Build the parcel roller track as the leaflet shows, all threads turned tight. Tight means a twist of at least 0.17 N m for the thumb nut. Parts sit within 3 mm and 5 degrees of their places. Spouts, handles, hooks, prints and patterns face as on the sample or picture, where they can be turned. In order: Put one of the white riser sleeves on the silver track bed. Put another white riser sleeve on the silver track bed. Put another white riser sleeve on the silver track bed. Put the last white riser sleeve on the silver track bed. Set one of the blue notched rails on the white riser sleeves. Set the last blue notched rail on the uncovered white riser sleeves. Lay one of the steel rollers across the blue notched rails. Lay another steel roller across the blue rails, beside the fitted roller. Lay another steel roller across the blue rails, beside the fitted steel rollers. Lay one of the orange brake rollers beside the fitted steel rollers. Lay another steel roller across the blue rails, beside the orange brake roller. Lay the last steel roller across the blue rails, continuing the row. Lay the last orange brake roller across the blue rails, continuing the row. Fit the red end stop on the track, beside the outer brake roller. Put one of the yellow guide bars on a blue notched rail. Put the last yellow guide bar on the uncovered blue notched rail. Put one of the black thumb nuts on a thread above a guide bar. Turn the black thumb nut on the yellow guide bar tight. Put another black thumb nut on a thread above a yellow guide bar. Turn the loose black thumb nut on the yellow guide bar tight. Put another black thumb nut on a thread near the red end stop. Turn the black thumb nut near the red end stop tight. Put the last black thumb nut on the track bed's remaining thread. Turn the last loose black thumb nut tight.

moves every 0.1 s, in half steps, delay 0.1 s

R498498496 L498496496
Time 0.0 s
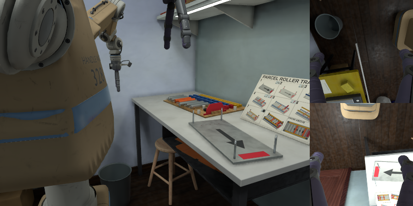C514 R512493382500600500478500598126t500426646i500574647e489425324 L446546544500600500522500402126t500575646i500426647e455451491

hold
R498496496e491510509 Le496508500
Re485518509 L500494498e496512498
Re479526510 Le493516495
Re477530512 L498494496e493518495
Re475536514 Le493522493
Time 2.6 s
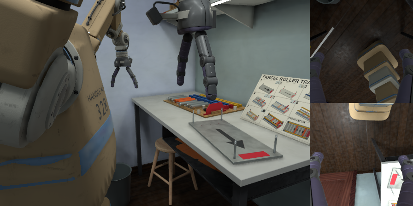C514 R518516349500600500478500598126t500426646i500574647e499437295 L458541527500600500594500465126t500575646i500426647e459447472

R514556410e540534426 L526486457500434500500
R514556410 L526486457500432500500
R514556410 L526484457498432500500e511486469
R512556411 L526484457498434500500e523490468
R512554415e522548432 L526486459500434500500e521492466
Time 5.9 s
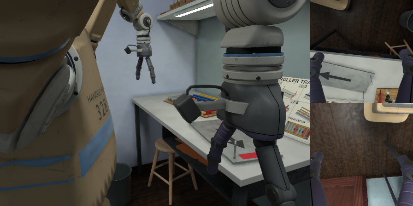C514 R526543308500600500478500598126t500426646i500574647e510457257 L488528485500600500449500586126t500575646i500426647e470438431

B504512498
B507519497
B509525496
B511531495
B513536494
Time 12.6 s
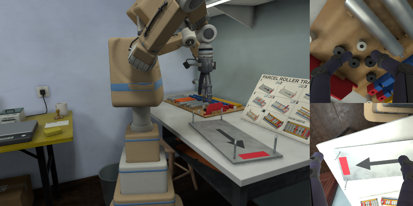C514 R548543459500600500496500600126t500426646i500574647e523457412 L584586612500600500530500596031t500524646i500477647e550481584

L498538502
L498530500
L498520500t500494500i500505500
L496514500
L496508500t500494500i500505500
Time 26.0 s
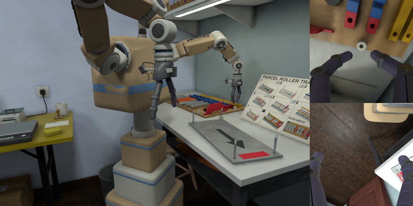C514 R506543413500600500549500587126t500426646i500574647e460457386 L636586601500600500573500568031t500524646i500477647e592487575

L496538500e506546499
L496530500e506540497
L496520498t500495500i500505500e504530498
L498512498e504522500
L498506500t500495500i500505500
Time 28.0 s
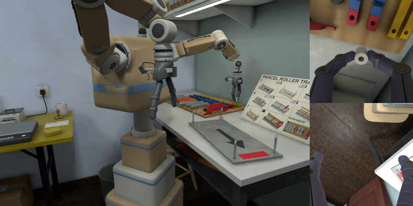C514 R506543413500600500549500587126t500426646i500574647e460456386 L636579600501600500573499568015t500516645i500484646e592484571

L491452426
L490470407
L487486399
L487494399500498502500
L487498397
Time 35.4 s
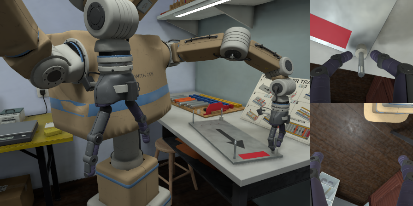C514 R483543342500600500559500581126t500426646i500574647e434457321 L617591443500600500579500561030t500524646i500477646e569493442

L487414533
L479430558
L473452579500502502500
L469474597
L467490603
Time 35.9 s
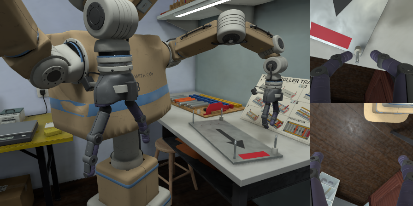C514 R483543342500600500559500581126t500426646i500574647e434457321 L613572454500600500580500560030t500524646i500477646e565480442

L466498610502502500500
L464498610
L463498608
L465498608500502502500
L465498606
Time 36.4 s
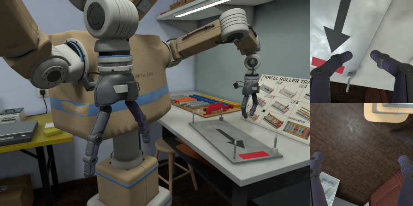C514 R483543342500600500559500581126t500426646i500574647e434457321 L604571483501600500580500560030t500524646i500477646e570479448

L465498608502502500500e535498559
L463498608502502500500
L463498606
L463498606502502500500
L465498606
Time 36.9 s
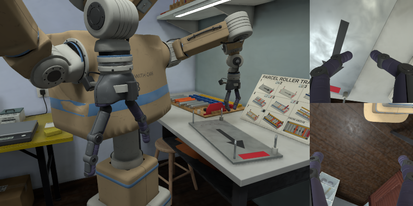C514 R483543342500600500559500581126t500426646i500574647e434457321 L595572511500600500581500558030t500524646i500477646e580478466

L463496606500502500500
L465496604
L465498606502502500500
L463498604
L463496602502502500500e488494595
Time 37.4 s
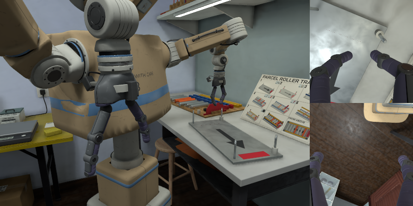C514 R483543342500600500559500581126t500426646i500574647e434457321 L585572540500600500582500557030t500524646i500477646e585480492

L463496606e477486602
L465496606502502500500
L463498606
L465502604502502500500
L466510595
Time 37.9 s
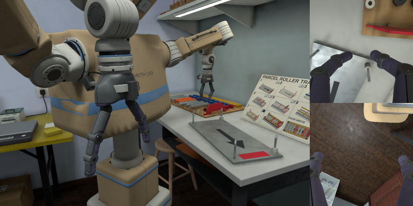C514 R483543342500600500559500581126t500426646i500574647e434456320 L576572569500600500583500555030t500524646i500477646e579480520

L473524577502502498500
L479534554
L489534531
L495526512
L498514502
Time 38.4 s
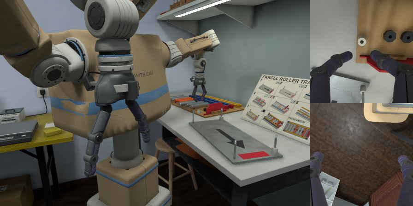C514 R483543342500600500559500581126t500426646i500574647e434457320 L570579587500600500584500554030t500524646i500477646e570488537

L498504500
hold
hold
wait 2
L496496496
hold
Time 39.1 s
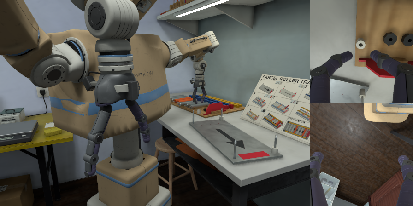C514 R483543342500600500559500581126t500426646i500574647e434456320 L570581587500600501584500554030t500524646i500477646e569489538

hold
hold
L498506498
L498520498498500500500
L500536498
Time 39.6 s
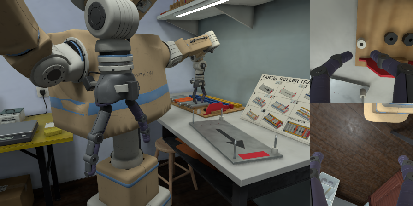C514 R483543342500600500559500581126t500426646i500574647e434456320 L570582587500600501584500554030t500524646i500477646e570489537

L500546500
L498544500
L498538498
L498530498
L498520500t500496500i500505500
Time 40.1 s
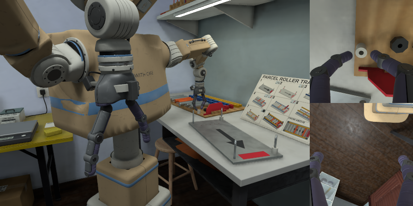C514 R483543342500600500559500581126t500426646i500574647e434457320 L570594587500600499584500554030t500524646i500477646e568494541

L496512500
L496506500t500496500
Lt500496500i500505500
Lt500496500i500505500
Lt500496500i500505500
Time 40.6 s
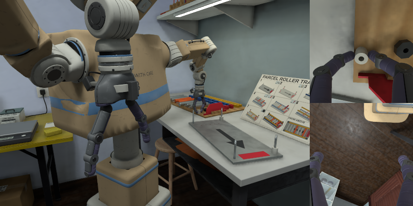C514 R483543342500600500559500581126t500426646i500574647e434457320 L570598587500600500584500554021t500519646i500482647e567496542

Lt500499500i500502499
Lt500497498i500506497
L498498498t500493497i500511495
Lt500492497i500512495
L498494500
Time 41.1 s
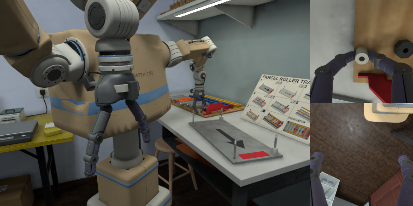C514 R483543342500600500559500581126t500426646i500574647e434456320 L570598587500600500584500554016t500517645i500485646e567496542

L498484500i500511496
L498470500
L498450498
L498432498
L495414492
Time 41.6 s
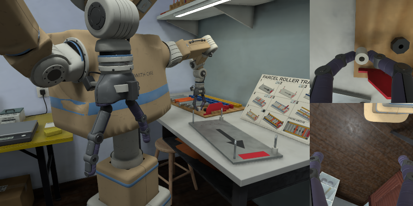C514 R483543342500600500559500581126t500426646i500574647e434457320 L570592587500600500584500554015t500517645i500485646e568493540

L490408483
L485418465
L479432446e519446448
L473456424e524452436
L466476407e530470429
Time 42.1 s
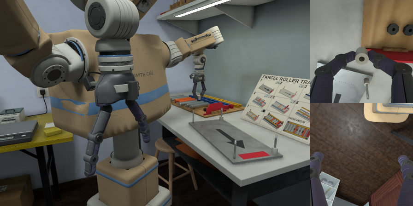C514 R483543342500600500559500581126t500426646i500574647e434457320 L568571580500600501584499554015t500517645i500485646e573482530

L463490401e530484427
L461496397498498502500
L461500397
L463500399
L466498413
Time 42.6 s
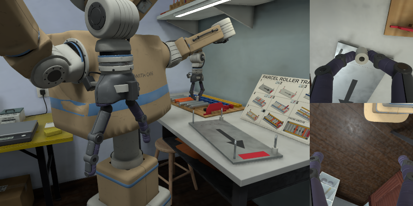C514 R483543342500600500559500581126t500426646i500574647e434457321 L559568554501600501583499555015t500517645i500485646e581477510

L469498426
L477500448
L485500467
L490498483
L495498492
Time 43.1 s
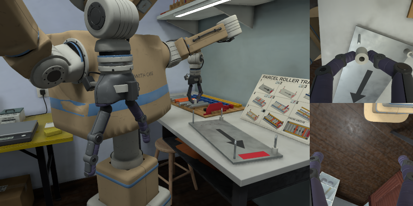C514 R483543342500600500559500581126t500426646i500574647e434457321 L553568537500600500583500555015t500517645i500485646e583476499

hold
hold
hold
hold
L494508503
L492520505500500498500
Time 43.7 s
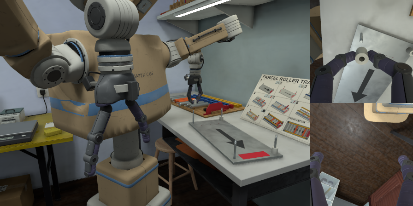C514 R483543342500600500559500581126t500426646i500574647e434457321 L553568536500600500583500555015t500517645i500485646e583476498

L493530507
L493534507502500498500
L494530505
L496520502
L496516500
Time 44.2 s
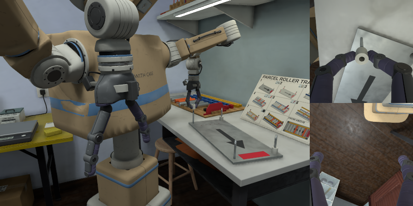C514 R483543342500600500559500581126t500426646i500574647e434457321 L552576537501600500584499555015t500517645i500485646e584481504

L498516500
L498520500
L498528500
L498542500
L498550500
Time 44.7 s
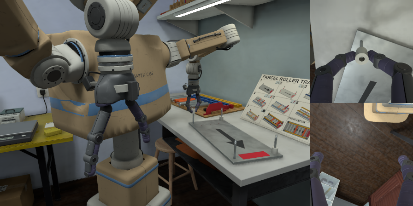C514 R483543342500600500559500581126t500426646i500574647e434457321 L552583537501600500583499555015t500517645i500485646e584485507

L498550500
L498542500
L498530498
L498518498t500494498i500508498
L496510500t500498499i500503499
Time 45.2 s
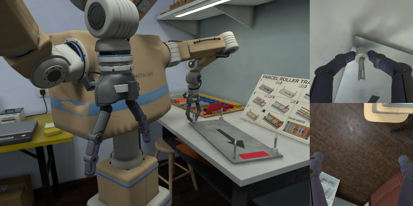C514 R483543342500600500559500581126t500426646i500574647e434457321 L552595537501600500583499555015t500517645i500485646e585493511

L496504500t500501500i500499500
L498500500t500503500i500497500
Lt500505500i500495500
hold
Li500496500
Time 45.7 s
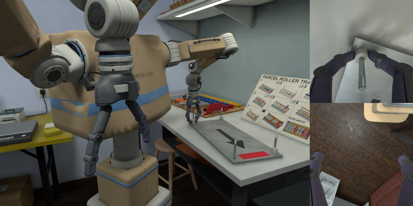C514 R483543342500600500559500581126t500426646i500574647e434457321 L552597537501600501583499555021t500520645i500482646e585494512

hold
L496484500t500501500i500498500
L498468500
L498448498
L498432500500502500500
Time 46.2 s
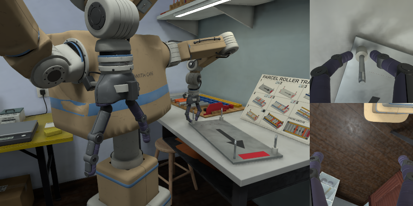C514 R483543342500600500559500581126t500426646i500574647e434457321 L552594538501600501583499555029t500523645i500478646e585492511

L507418509502508502500
L516416523504516504500
L530430540509528505500
L543448554512540505500
L552470564514550505500
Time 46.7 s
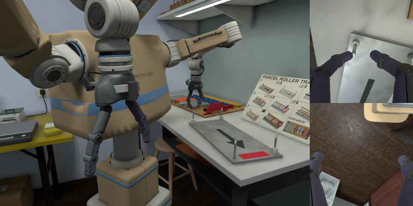C514 R483543342500600500559500581126t500426646i500574647e434457321 L556575542499600505590499544029t500523645i500477646e584481501

L558488569518554504500
L569496570520556502500
L578498565522558500500
L586498559522560498500
L591496554522560496500
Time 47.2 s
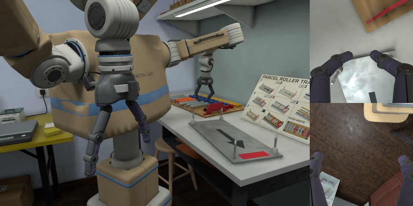C514 R483543342500600500559500581126t500426646i500574647e434457321 L573571560501598521600500496029t500523645i500477646e586484498

L593498550519556492500
L592498546517554490500
L594498542517554490500
L590498538517550488500
L581496531513544487500
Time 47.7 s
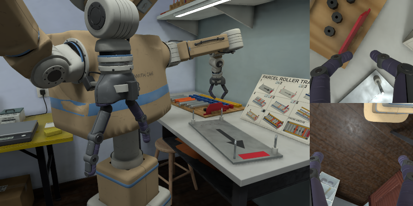C514 R483543342500600500559500581126t500426646i500574647e434457321 L600571574520593532584500446029t500523645i500477646e586490501

L567496526509536489500
L546496520507524491500
L529496513505516493500
L512496505504510496500
hold
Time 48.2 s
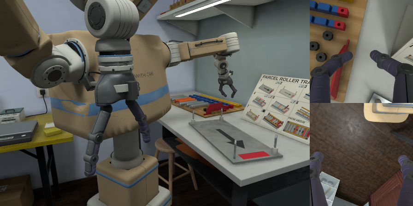C514 R483543342500600500559500581126t500426646i500574647e434457321 L616571580535588531566500424029t500523645i500477646e585493508

hold
hold
B498503501
B495508503
L498498502 B492514505
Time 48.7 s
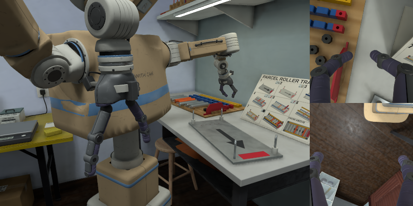C514 R483543342500600500559500581126t500426646i500574647e434457321 L617571581537588531564500423029t500523645i500477646e585493509

L498500504 B489520507
B485526509
B482531510
B479535512
B477539514
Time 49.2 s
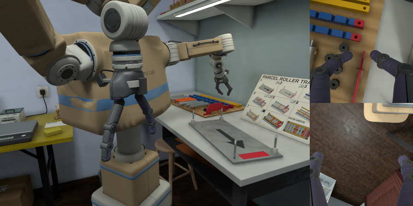C514 R487543356500600500557500582126t500426646i500574647e439457334 L614571598536588532566500425029t500523645i500477646e585493526

B475542515
B474545515
B472548517
B472548517
B470550518
